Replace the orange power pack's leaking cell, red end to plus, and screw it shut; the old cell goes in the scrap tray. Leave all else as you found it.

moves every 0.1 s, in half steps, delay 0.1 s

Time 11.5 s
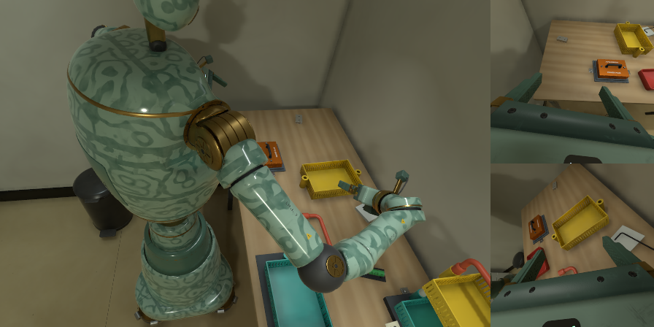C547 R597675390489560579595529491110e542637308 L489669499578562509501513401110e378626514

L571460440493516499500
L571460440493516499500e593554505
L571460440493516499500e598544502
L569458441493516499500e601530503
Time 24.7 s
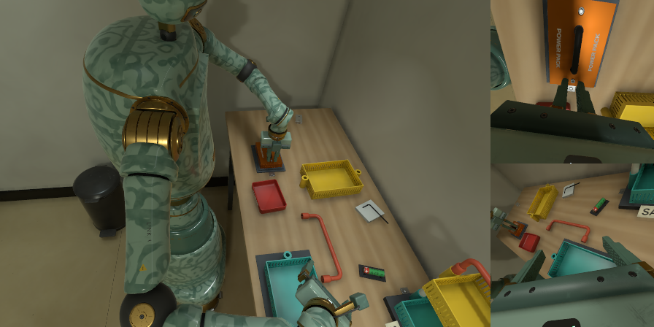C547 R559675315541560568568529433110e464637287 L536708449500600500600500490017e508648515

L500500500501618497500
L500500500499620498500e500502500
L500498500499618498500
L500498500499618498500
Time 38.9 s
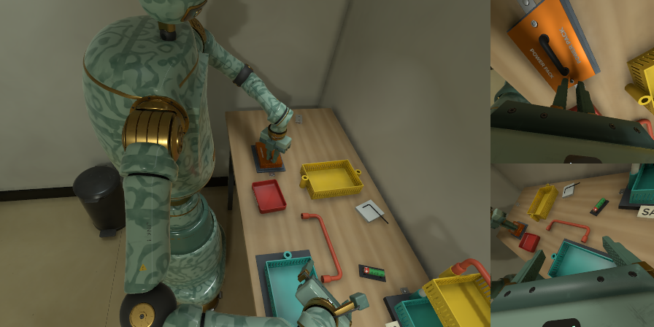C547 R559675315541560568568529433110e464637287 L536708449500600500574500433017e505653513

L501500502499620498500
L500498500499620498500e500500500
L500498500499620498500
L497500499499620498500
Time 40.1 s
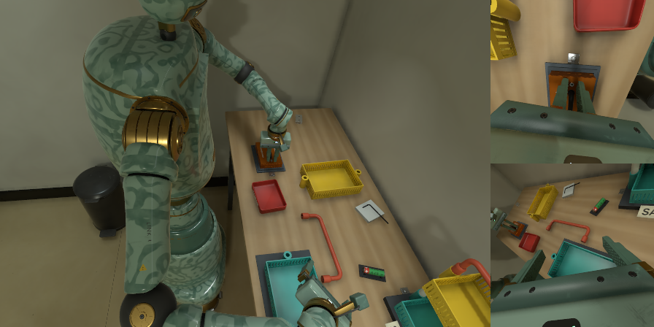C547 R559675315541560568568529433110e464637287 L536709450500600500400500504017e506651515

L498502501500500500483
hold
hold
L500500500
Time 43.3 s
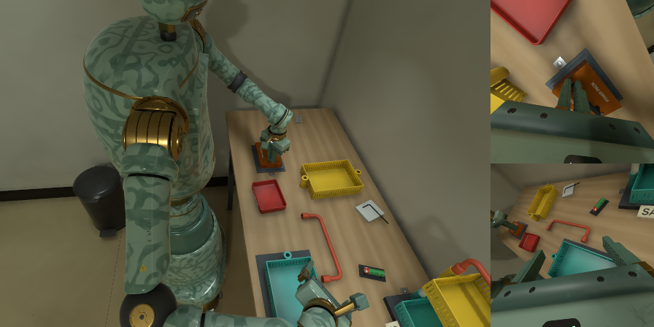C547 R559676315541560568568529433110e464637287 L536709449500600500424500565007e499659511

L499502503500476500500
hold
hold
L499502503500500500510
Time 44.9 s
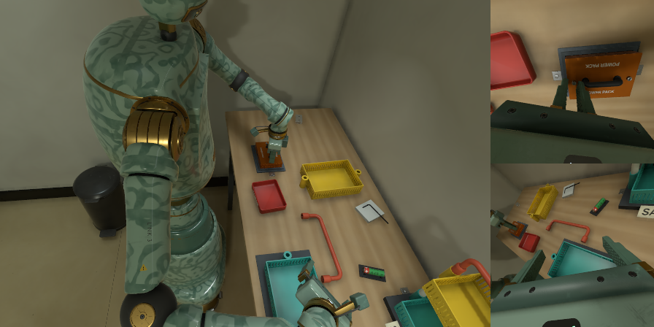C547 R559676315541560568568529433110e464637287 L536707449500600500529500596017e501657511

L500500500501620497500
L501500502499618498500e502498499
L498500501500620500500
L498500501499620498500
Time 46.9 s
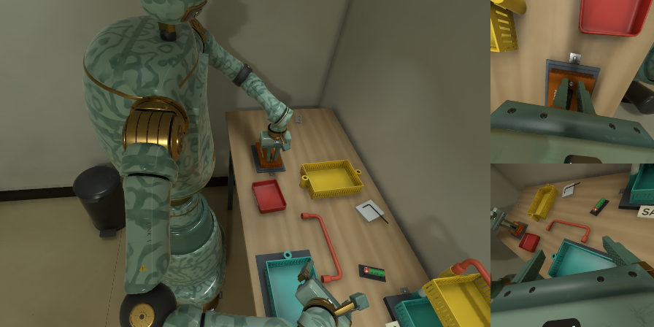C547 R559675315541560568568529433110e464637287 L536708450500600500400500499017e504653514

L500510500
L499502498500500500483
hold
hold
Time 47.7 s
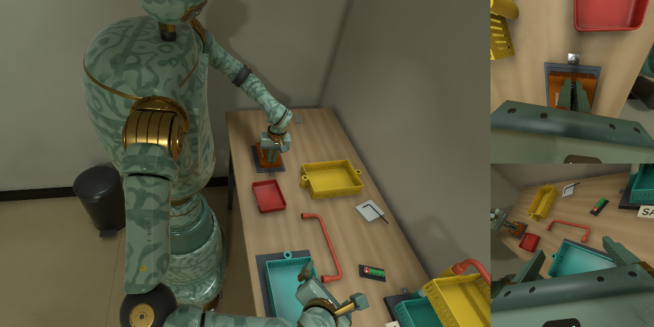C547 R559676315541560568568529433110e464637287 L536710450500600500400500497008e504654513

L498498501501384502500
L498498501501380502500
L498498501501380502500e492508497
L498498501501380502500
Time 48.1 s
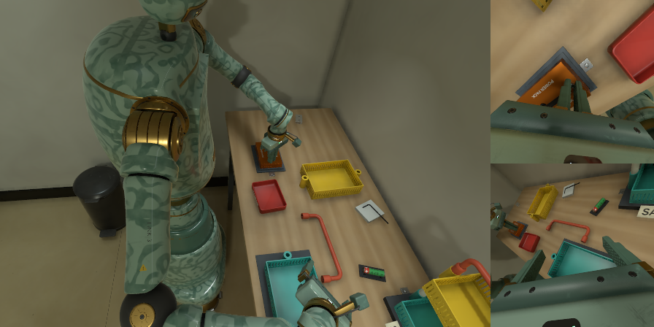C547 R559675315541560568568529433110e464637287 L536710450500600500437500422008e503655513

L498498501500382500500
L498498501501380502500
L498498501499382503500e494508496
L498498501499378503500
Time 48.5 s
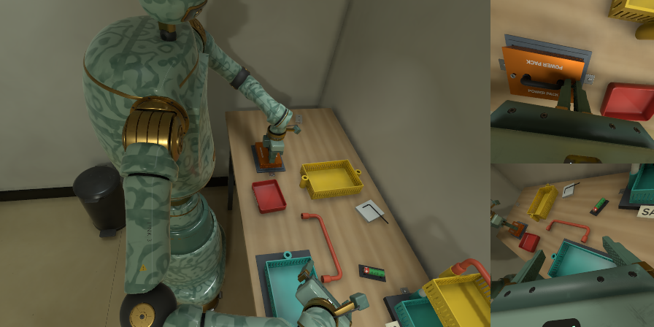C547 R559676315541560568568529433110e464637287 L536710450500600500521500402008e502656513

L497498499501380502500
L499498498501378502500
L497498499499378503500e493508494
L499498498498380501500
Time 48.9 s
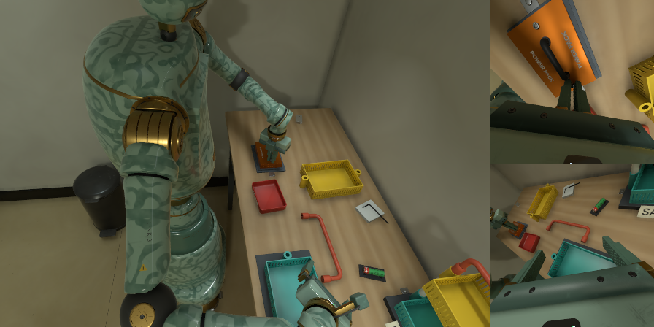C547 R559675315541560568568529433110e464637287 L536709450500600501589500455007e501657512

L498500501501380502500
L500500500501380502500e494506496
L500498500499380503500
L498498501501380502500
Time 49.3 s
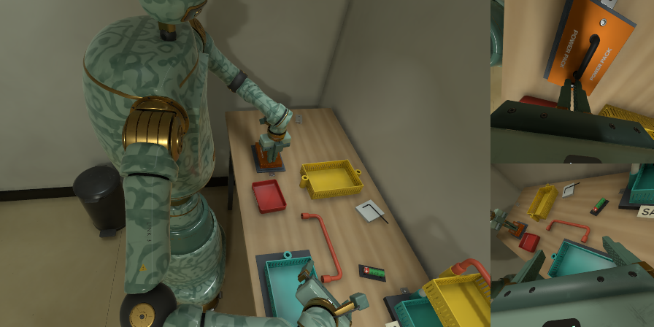C547 R559675315541560568568529433110e464637287 L536709450500600500591500542007e499658511

L498500501501380502500e494508496
L500500500500380500500
L501498502500380500500
L500498500499380503500e493508494
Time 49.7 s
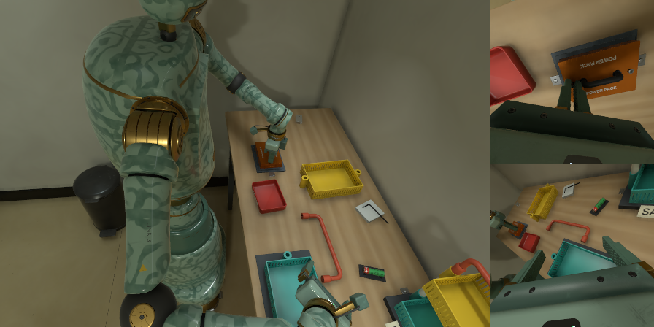C547 R559676315541560568568529433110e464637287 L536709450500600500524500597007e498660510

L500500500499380503500
L501498502501388502500
L499494503500428500500
L499492503
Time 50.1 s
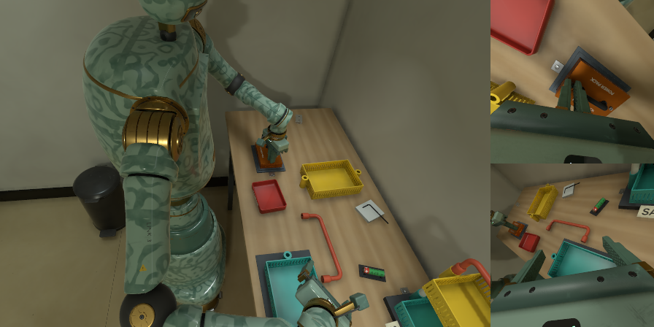C547 R559676315541560568568529433110e464637287 L536709449500600500445500583007e497661509

L498494501500496500500
hold
hold
hold
hold
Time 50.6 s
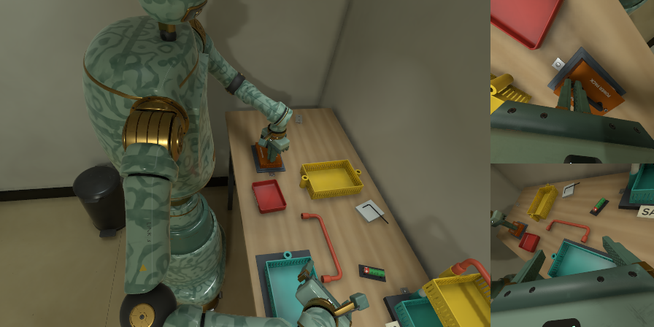C547 R559676315541560568568529433110e464637287 L536708450500600500441500580007e497661510

L501474502500510500500
L503452505500520500500
L514452529500528500500e513476523
L527462556500532500500e501476535
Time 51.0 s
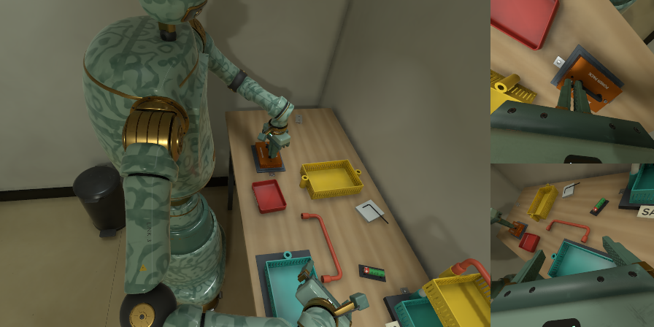C547 R559675315541560568568529433110e464637287 L537702451500600500449501586007e500658511

L540478579500536500500e491478542
L547492590502536499500e484482541
L548500592500536500500
L547500595499536498500
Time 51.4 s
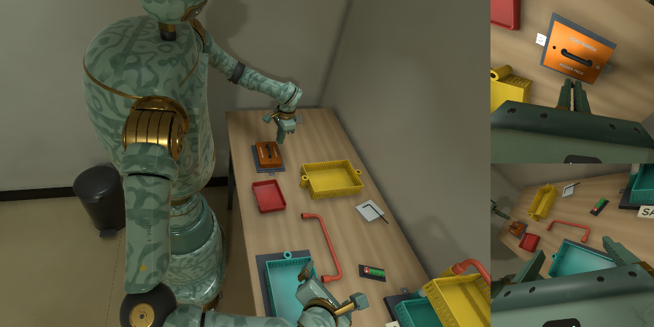C547 R559675315541560568568529433110e464637287 L545698468500600500473500596007e498654519

L548500597501536497500
L547500595501536497500
L549500594501538497500
L546500593501538497500e498492510
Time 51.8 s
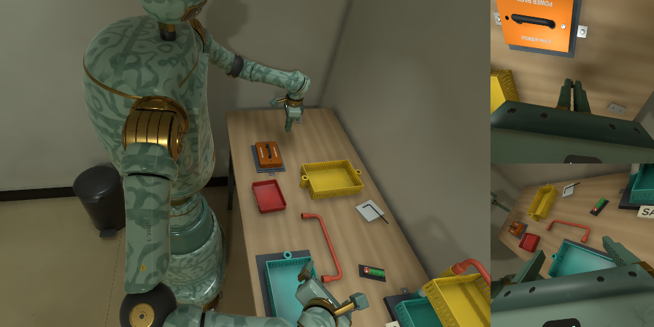C547 R559675315541560568568529433110e464637287 L556698488500600499500501600007e495650526

L547500595501536497500
L546500593501536497500
L548498592501536497500
L547502590501538497500
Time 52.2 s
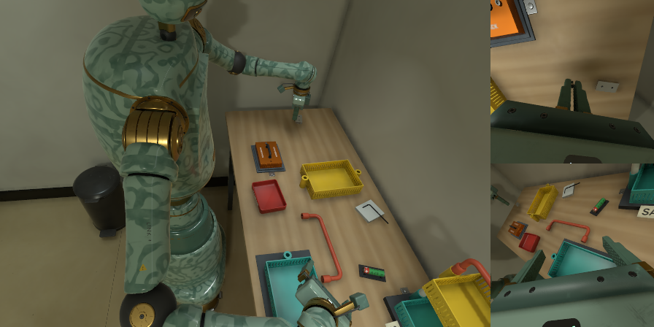C547 R559675315541560568568529433110e464637287 L566698508500600499527501596007e496647528

L545516585503538496500
L537532573503536496500
L522544542502530499500
L509546514504524498500
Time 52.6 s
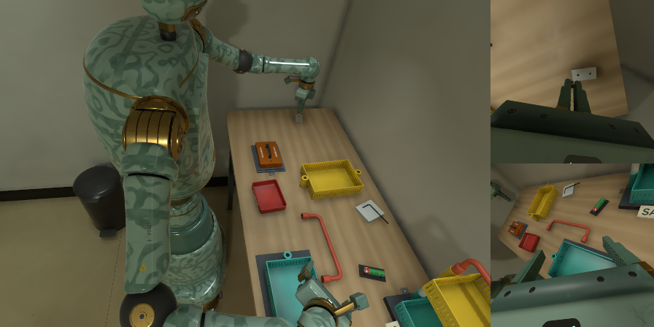C547 R559675315541560568568529433110e464637287 L575702526500600499551501586007e502644525

L502530499504514498500
L499510498
hold
L499500498
hold
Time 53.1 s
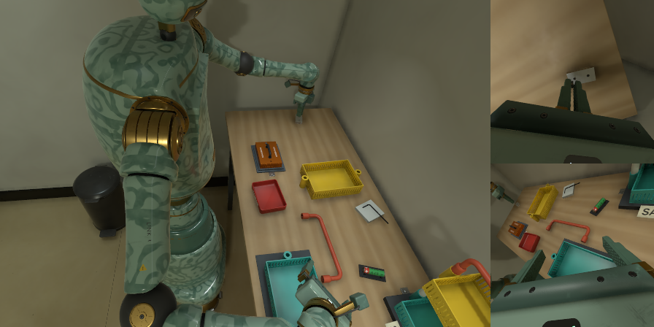C547 R559675315541560568568529433110e464637287 L575708526500600500558500581007e504645523

hold
hold
L504510503
L507522506
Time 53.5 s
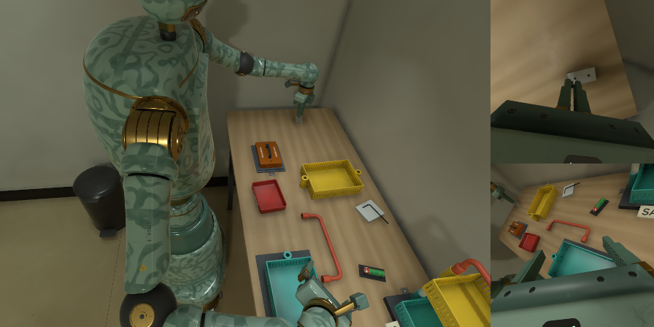C547 R559675315541560568568529433110e464637287 L575708526500600500558500581007e504646523

L505524506
L502518504
L498510501
hold
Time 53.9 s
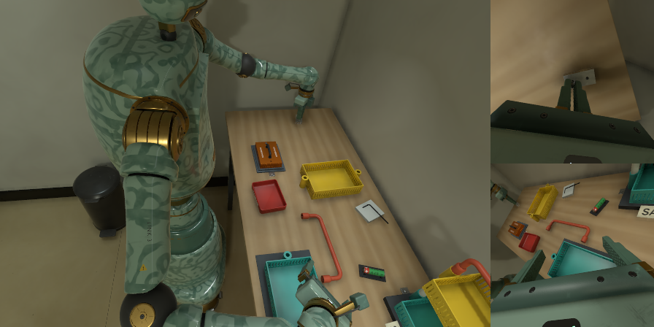C547 R559675315541560568568529433110e464637287 L576713527500600500558500581007e506646520

L501500502
L503500501
L502500499
L499500498
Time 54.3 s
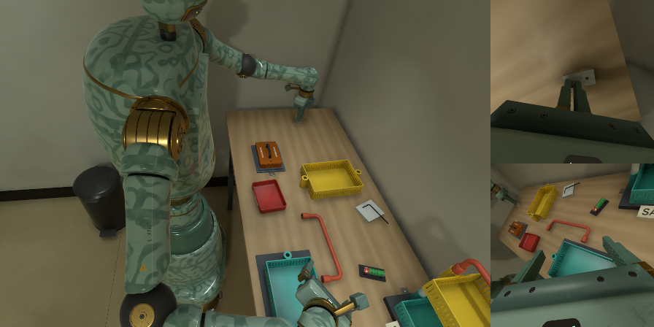C547 R559675315541560568568529433110e464637287 L577713527500600500558500581007e506646520

hold
L497502499
L498502501
L499504503
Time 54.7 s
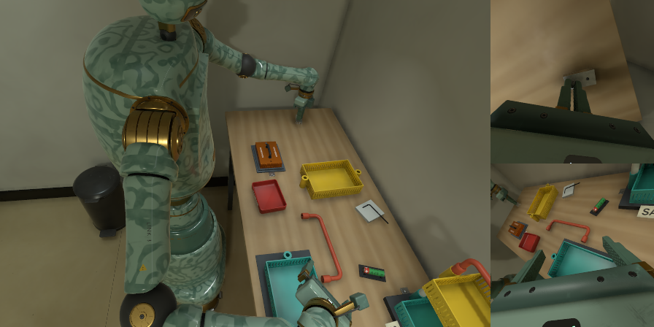C547 R559675315541560568568529433110e464637287 L576713527500600500558500581007e506646520

hold
hold
hold
hold
L500504500
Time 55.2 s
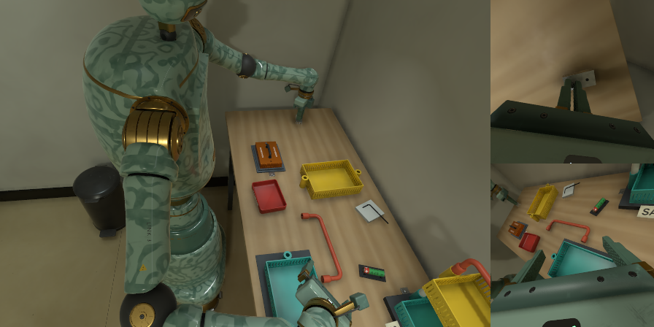C547 R559675315541560568568529433110e464637287 L576714527500600500558500581007e506646520

L500510500
hold
L497506499
hold
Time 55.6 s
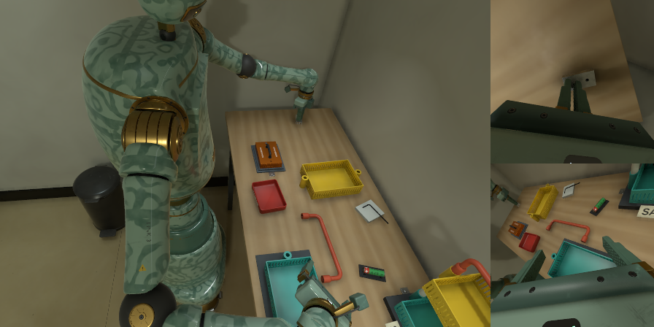C547 R559675315541560568568529433110e464637287 L577714527500600500558500581007e506646519

hold
L497506499498500501510
L497506499498500501506
hold
hold
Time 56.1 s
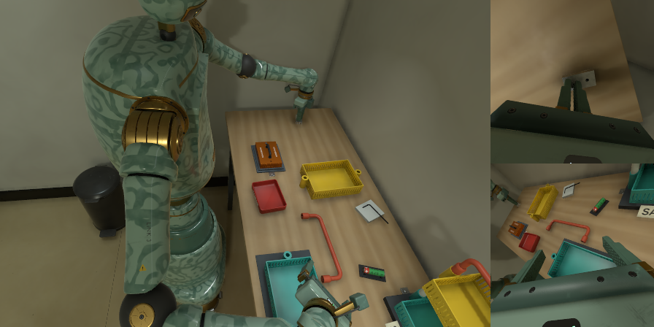C547 R559675315541560568568529433110e464637287 L577715527500600500558500581007e506646519

L500504500500500500500
L500498500
L499496498500504500500
L500484500500526500500
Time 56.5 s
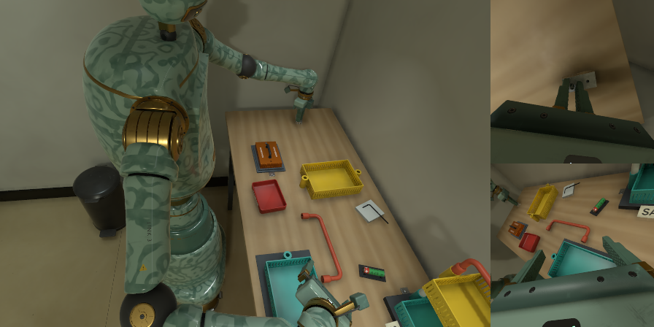C547 R559675315541560568568529433110e464637287 L576715527500600500558500581013e506646519

L500470500501552497500
L493458494501576497500
L484456485500594500500
L473468471500602500500
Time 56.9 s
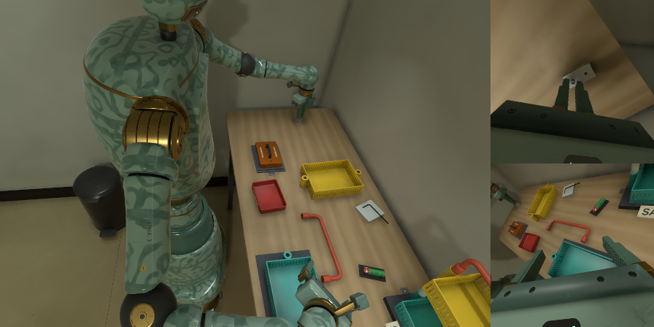C547 R559675315541560568568529433110e464637287 L576710526501600500583500556013e504645522

L461482454501604497500
L453492447501602497500
L452496445500602500500
L454498444500602500500
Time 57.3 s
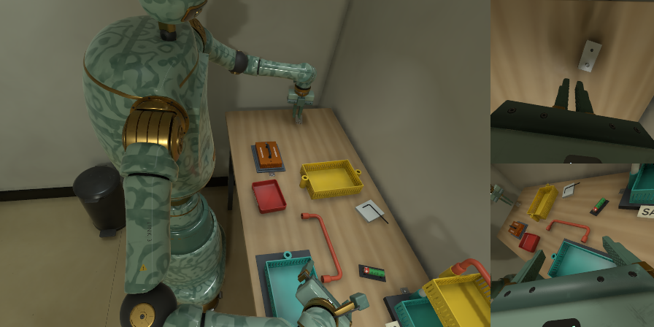C547 R559675315541560568568529433110e464637287 L568705518501600501598499482013e497647528

L453498443500602500503
L452496445500602500500
L451496444499604498500
L451496444499604498500e478510504
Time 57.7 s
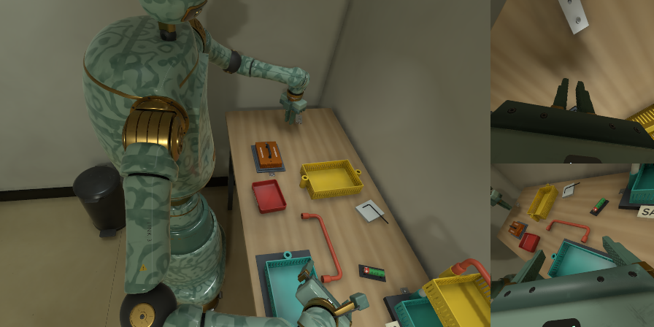C547 R559675315541560568568529433110e464637287 L558705506500600501559500419016e491648531

L451498444500602500500e482512500
L452498445500602500500e487510500
L452496445500604500500e489508501
L451496444500602500500e492508497
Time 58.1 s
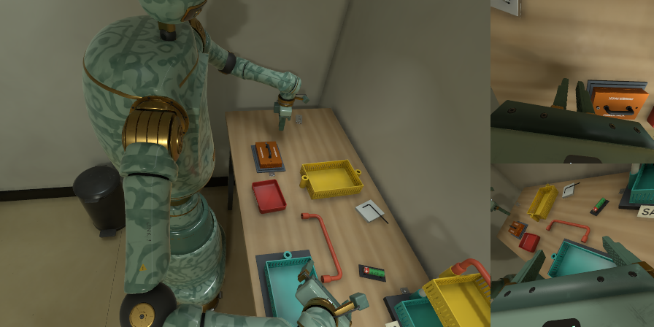C547 R559676315541560568568529433110e464637287 L548704494500600500485500401016e487650532

L453496443500602500500e495510494
L455498448500602500500e497510493
L457498452500602500500e497510493
L467498463500584500500e498508492
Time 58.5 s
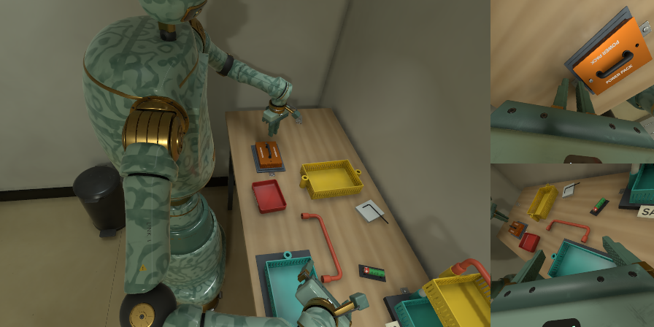C547 R559676315541560568568529433110e464637287 L538703482500600501420501440016e485652531

L476498474500566500500e499508494
L489498485498536501500
L497498495498512501500
hold
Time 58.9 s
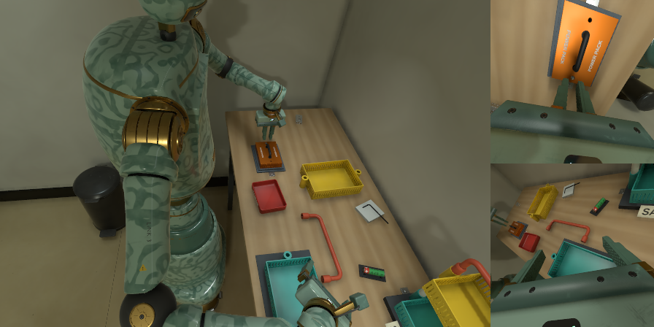C547 R559676315541560568568529433110e464637287 L532703476500600500401500485016e485654529

hold
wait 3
L498512501
L497524499
L497526499
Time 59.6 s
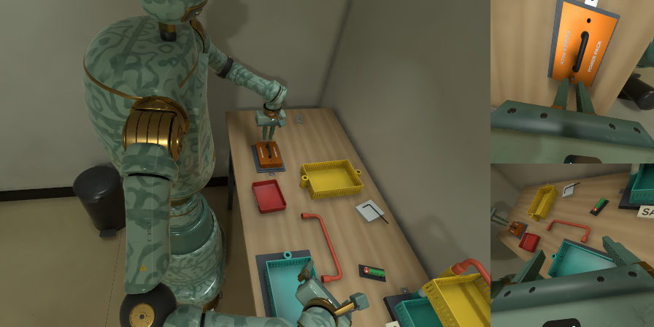C547 R559675315541560568568529433110e464637287 L533704475500600500401500485016e485654529

L498522501
L500518500
L500514500
hold
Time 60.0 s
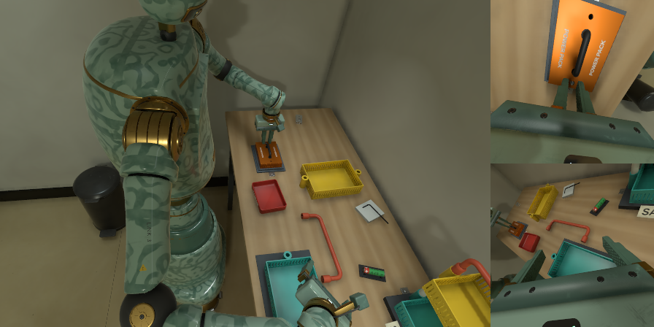C547 R559675315541560568568529433110e464637287 L532709475500600500401500485016e483656528

L498502501500500500484
hold
hold
hold
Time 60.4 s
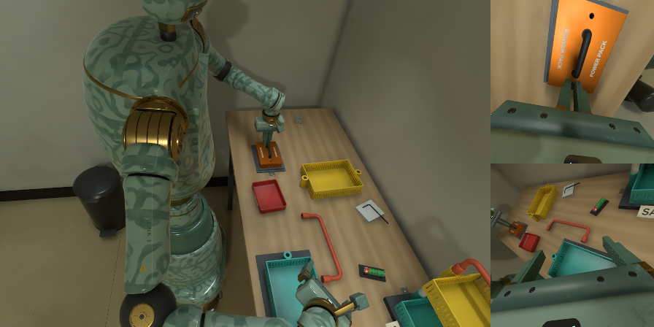C547 R559675315541560568568529433110e464637287 L532710475500600500401500485008e483656528

L500500500500492500500
L500500500500450500500
L500500500500406500500e493508494
L500500500501386502500
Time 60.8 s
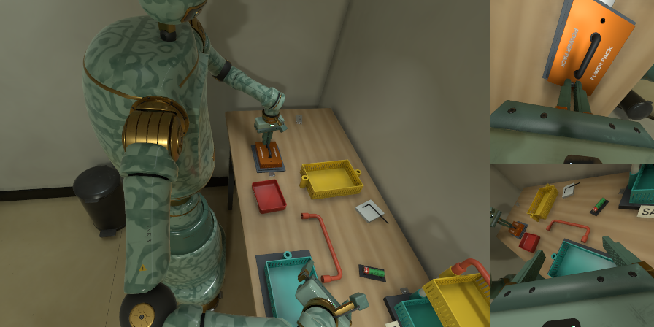C547 R559675315541560568568529433110e464637287 L532710475500600500408500460008e483656528

L500500500501382502500
L501500502501380502500e492508493
L501500502500380500500
L498500501501380502500
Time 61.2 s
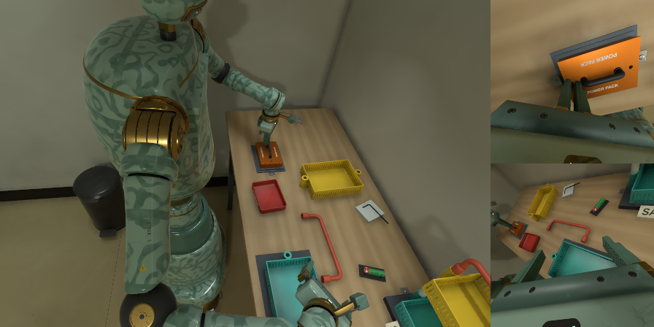C547 R559675315541560568568529433110e464637287 L532710475500600500473500404007e482658526

L499500503499382503500e495510494
L499500503499380503500
L499500503501380502500
L499500503501378502500e493508490
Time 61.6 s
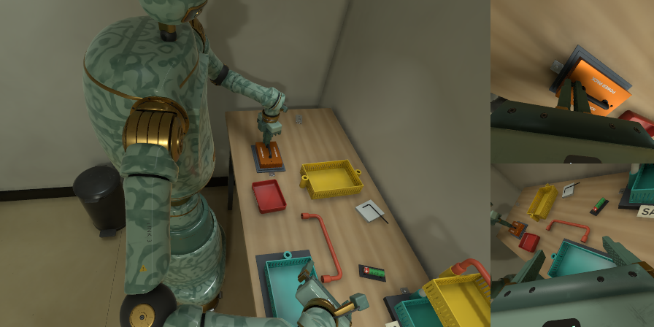C547 R559676315541560568568529433110e464637287 L532710475500600499557499418007e480660525

L500500504502378504500
L497502504502378504500e493510490
L498502505502380504500
L497502504502380504500e494508492
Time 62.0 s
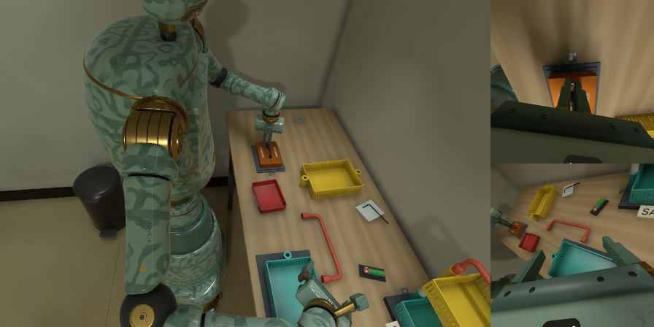C547 R559676315541560568568529433110e464637287 L533710475500600499600500494007e479662523

L497502504502378504500
L495502504501380502500e491510491
L495502504501380502500
L495502504500380504500e493510490
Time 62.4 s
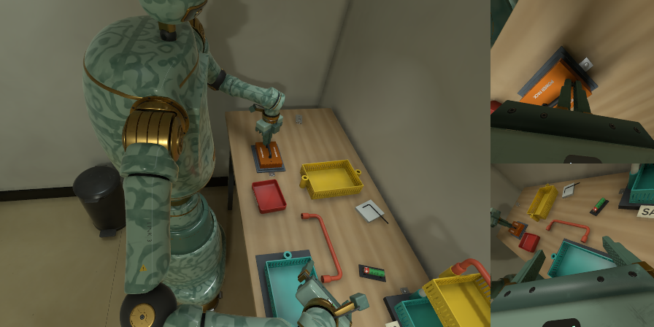C547 R559676315541560568568529433110e464637287 L533710475501600500566500575007e478663521

L497502504500382504500
L499502503500380504500e492510488
L499502503501380502500
L499502503501382502500e491512486
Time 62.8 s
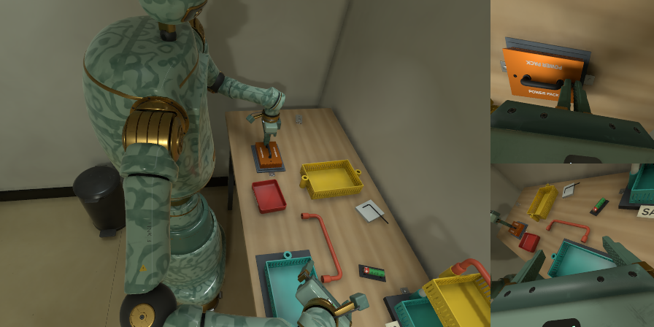C547 R559676315541560568568529433110e464637287 L532710475500600499483501599007e476665519

L499502503501378502500
L499502503501378502500e490512485
L497502504501386502500
L497502504501430502500
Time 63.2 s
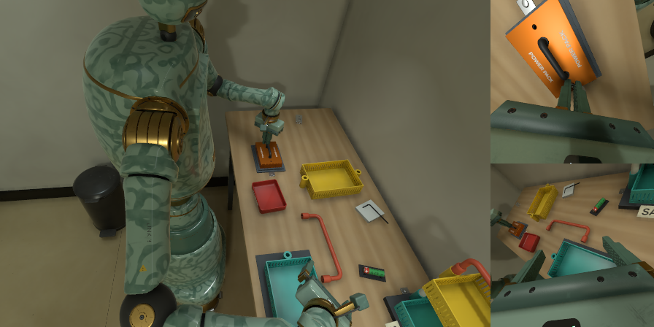C547 R559676315541560568568529433110e464637287 L533710475501600500413501549007e475668516

L497502504501476502500
hold
hold
L497502504501500502510
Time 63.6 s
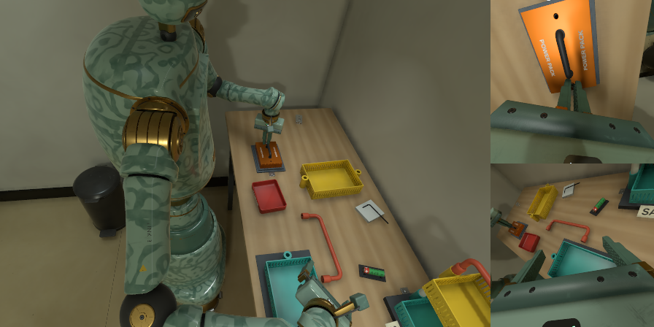C547 R559676315541560568568529433110e464637287 L533709475501600500404501530007e474668515

hold
L498500501500502500500
hold
L500500500500510500500
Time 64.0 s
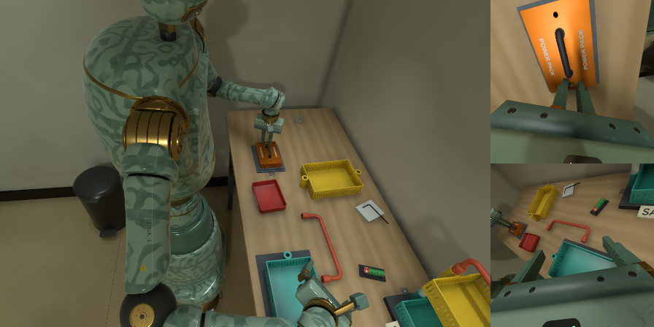C547 R559675315541560568568529433110e464637287 L532710475500600500404500530017e474668515

L499498503500550500500e502496504
L500494504499592498500
L500492504499614498500
L501492502501616497500e509490514
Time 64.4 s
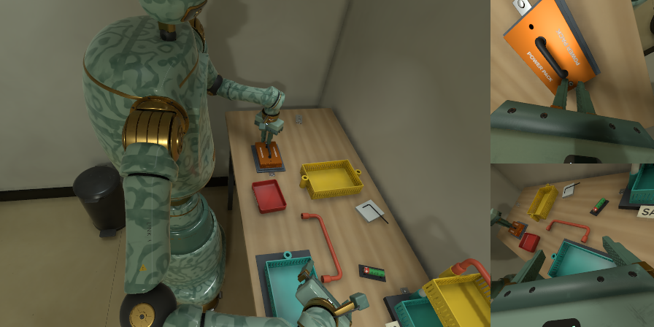C547 R559675315541560568568529433110e464637287 L532709476500600500428500569017e474667517

L500492500501618497500e506494508
L499494498499618498500e506492508
L500496500499618498500
L499498503499618498500e506494508
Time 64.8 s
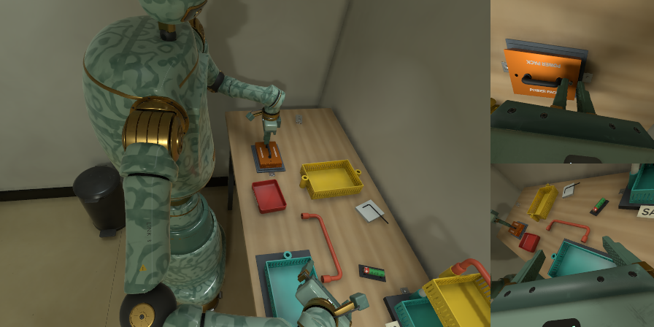C547 R559675315541560568568529433110e464637287 L532708476500600500508500600017e476665519

L498500501499616498500
L500500500501616497500
L500498500501618497500e504494505
L500498500501618497500
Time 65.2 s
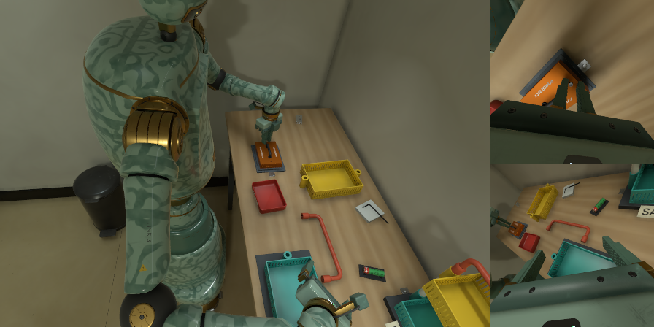C547 R559675315541560568568529433110e464637287 L532708476500600500582500557017e478663522

L500500500499616498500
L500500500499618498500e504494505
L500500500501618497500
L500500500501618497500e504496503
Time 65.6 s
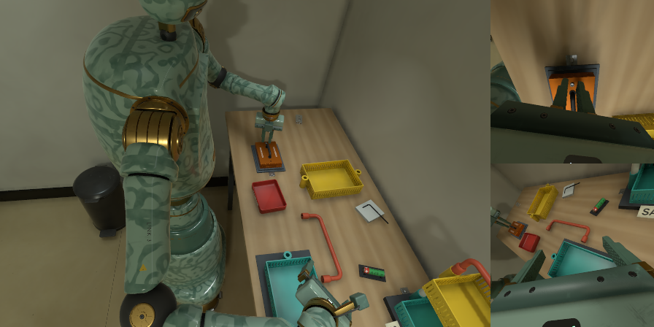C547 R559675315541560568568529433110e464637287 L532708476500600500597500474017e478662523

L500498500499618498500
L498498501499618498500e503496505
L499500503501620497500
L500500500501618497500
